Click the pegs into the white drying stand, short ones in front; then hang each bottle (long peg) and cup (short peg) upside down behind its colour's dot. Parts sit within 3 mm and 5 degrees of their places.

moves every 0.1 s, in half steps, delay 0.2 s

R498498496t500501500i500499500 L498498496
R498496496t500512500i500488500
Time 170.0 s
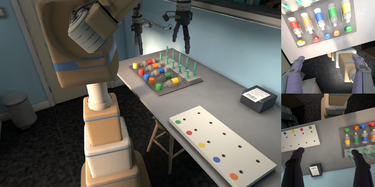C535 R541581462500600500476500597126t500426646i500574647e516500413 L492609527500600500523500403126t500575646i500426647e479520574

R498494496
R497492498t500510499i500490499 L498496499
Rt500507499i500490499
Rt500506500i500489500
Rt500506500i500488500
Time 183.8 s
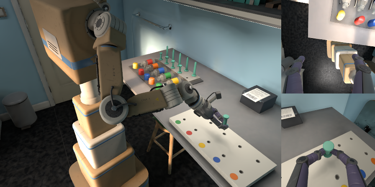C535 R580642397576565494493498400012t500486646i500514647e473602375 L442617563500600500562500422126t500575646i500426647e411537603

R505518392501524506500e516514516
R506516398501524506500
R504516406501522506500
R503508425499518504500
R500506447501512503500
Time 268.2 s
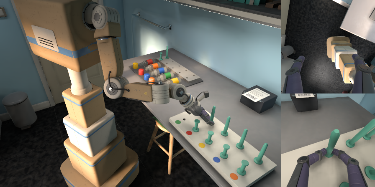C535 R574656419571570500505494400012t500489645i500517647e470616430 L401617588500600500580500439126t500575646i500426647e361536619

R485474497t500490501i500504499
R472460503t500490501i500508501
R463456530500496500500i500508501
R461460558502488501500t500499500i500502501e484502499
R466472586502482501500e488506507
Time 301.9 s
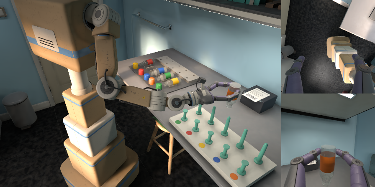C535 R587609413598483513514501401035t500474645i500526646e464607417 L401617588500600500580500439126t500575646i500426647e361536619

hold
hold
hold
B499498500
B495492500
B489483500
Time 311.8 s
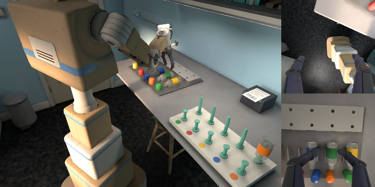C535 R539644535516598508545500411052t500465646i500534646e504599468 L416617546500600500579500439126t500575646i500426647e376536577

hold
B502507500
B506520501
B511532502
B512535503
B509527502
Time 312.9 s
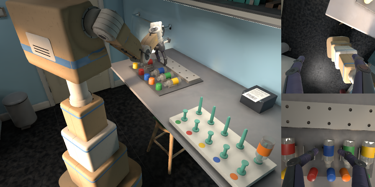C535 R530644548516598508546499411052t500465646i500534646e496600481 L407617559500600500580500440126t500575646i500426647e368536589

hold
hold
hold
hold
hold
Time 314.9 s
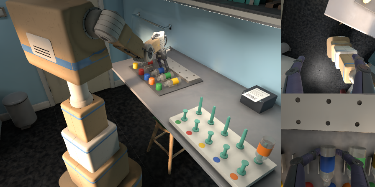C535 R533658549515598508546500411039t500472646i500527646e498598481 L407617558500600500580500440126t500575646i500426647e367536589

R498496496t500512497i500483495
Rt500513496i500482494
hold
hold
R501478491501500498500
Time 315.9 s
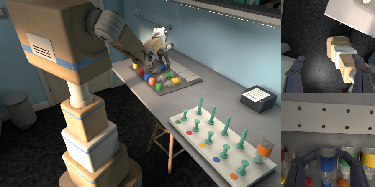C535 R536649545520598509546499411035t500473646i500525646e498601478 L407617559500600500580500440126t500575646i500426647e367536589

R561444418507500476500
R563450417507500476500
R566454414506500473500
R566456414508500474500e514520440
R564458413508502474500e510518439
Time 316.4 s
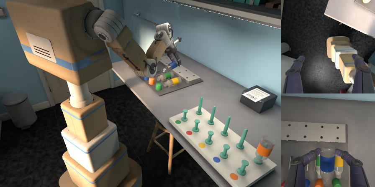C535 R551635526539591516545496411035t500473646i500525646e501610463 L407617558500600500580500440126t500575646i500426647e367536589

R564460413508502474500
R562462412506502473500
R560464412508502474500
R562464409509504472500
R558464411509504472500
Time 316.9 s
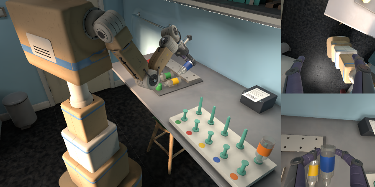C535 R566626506557579521544493410035t500473646i500525646e502615446 L408617558500600500580500440126t500575646i500426647e367536589

R557466408510506471500
R556468407510506471500
R555470405510508471500e512474380
R554470403512508472500e517454361
R548472404512508472500e507444362
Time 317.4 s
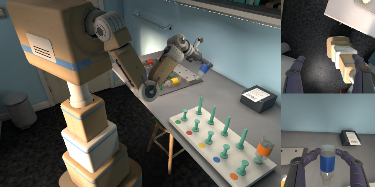C535 R584616480577559524537490408035t500473646i500525646e500616425 L408617558500600500580500440126t500575646i500426647e367536589

R543474401513508470500
R538478395511508469500
R531480390511508469500
R522484386510510471500
R512488387509508472500e437496462
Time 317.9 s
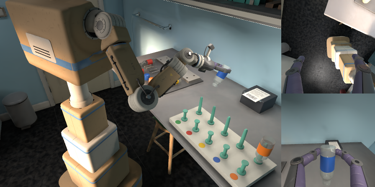C535 R596610455591535524528492405035t500473646i500525646e497606395 L408617558500600500580500440126t500575646i500426647e367536589

R504492387509508472500e439494466
R498494385511508473500
R493498386510506475500
R486500389509506477500
R482500391509506477500
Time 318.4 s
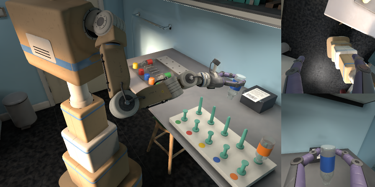C535 R598608425597511520520494402035t500473646i500525646e481604385 L408617558500600500580500440126t500575646i500426647e367536589

R480500390509504477500
R483502394507504476500
R484502399507504478500e487498498
R485500422506504485500
R488496446503502488500
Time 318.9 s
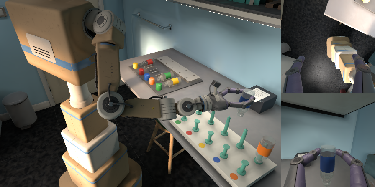C535 R594609397598490516516497401035t500473646i500525646e470603382 L408617558500600500580500440126t500575646i500426647e367536589

R492496473
R497496491
R498496499500502500500
hold
hold
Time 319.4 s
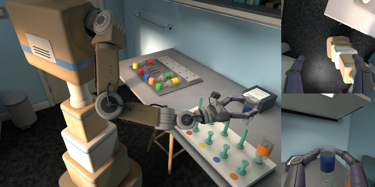C535 R592609387597483514514498401035t500473646i500525646e469603382 L408617558500600500580500440126t500575646i500426647e367536589

hold
hold
R496496502
R495496504
hold
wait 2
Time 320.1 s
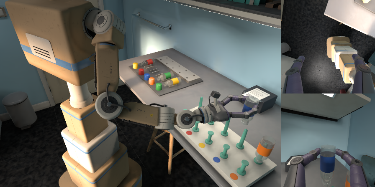C535 R592609388598483514514498401035t500473646i500525646e469603382 L408617558500600500580500440126t500575646i500426647e367536589

R499496480502500497500
R503500463
R503518468502500497500
R500538486
R497556498
R497566501
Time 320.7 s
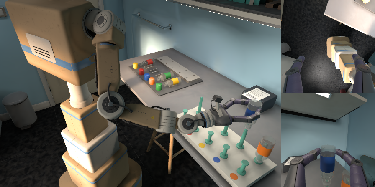C535 R593610383597481514514499401035t500473646i500525646e471603383 L408617558500600500580500440126t500575646i500426647e367536589

R497576501
R497578501
R497566498
R498542499
R498522499
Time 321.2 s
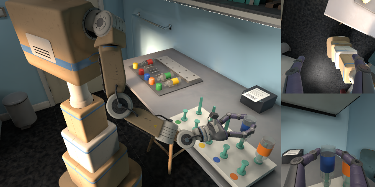C535 R593628382597480514514499401035t500473646i500525646e477609390 L408617558500600500580500440126t500575646i500426647e367536589

R497508501t500509498i500486496
Rt500503499i500495499
Rt500499500i500501500
Rt500497500i500503500
Rt500495500i500505500
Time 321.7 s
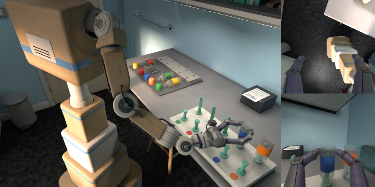C535 R593635382597480514514499401037t500472646i500526646e481611393 L408617558500600500580500440126t500575646i500426647e367536589

Rt500493500i500508500
Rt500495500i500506500
hold
R494494498
R481484497
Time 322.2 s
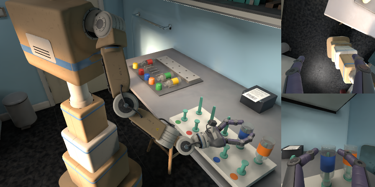C535 R593635382597481514514499401052t500465646i500534646e481611393 L408617558500600500580500440126t500575646i500426647e367536589

R465474498
R449464514499498504500
R444458539498498511500e415476464
R458464573493496517500e426474469
R477472598493496522500e451480479
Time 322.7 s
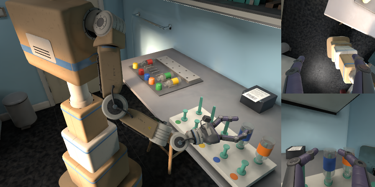C535 R586630384598483514514499401053t500465646i500534646e472610390 L408617558500600500580500440126t500575646i500426647e367536589

R490480611491494523500
R494484612493494524500
R496488613492494526500
R495490610492494526500
R491492610491494528500
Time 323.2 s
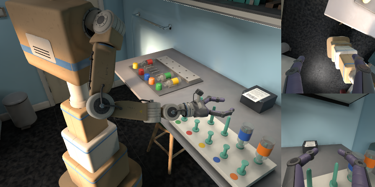C535 R582626410598505518518496402053t500465646i500534646e460606386 L408617558500600500580500440126t500575646i500426647e367536589

R487494608490494529500
R482496609489494531500e544518520
R479498609489494534500
R474504606490494537500
R471506603490494537500
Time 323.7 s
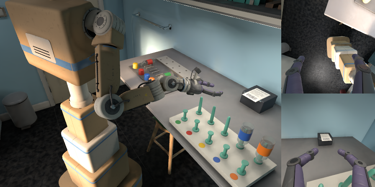C535 R579625439593531521524493403053t500465646i500534646e466609390 L408617558500600500580500440126t500575646i500426647e367536589

R467508598487492537500
R464512596487492537500
R463514591487494537500
R460518591487494540500
R460520591489494538500
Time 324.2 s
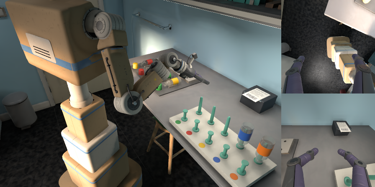C535 R572629465577561521532493405053t500465646i500534646e483616403 L408617558500600500580500440126t500575646i500426647e367536589

R459524593489494538500
R458526587487494537500
R456530586489494538500
R455534583489494538500
R455538583489494538500
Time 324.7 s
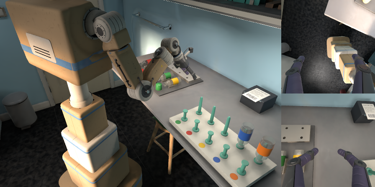C535 R562636489551584516538494408053t500465646i500534646e494619430 L408617558500600500580500440126t500575646i500426647e367536589

R459536578490494537500
R461534572492494533500
R467526555493494524500
R476518539495496518500
R488508518
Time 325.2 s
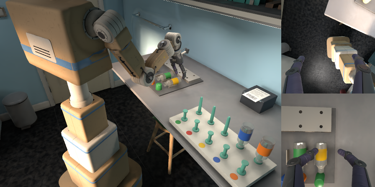C535 R551646509522597510544499410053t500465646i500534646e497615454 L408617558500600500580500440126t500575646i500426647e367536589

R496500502501500503500
R499498497
hold
R498500499
R503516499
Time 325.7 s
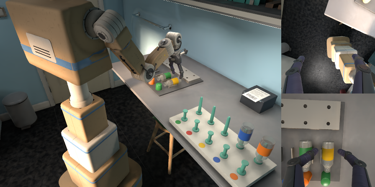C535 R549648513515598508545500411053t500465646i500534646e498613460 L407617558500600500580500440126t500575646i500426647e367536589

R504534501
R506544502
R504540501500498500500t500505500i500495500
R503526499
R501508498
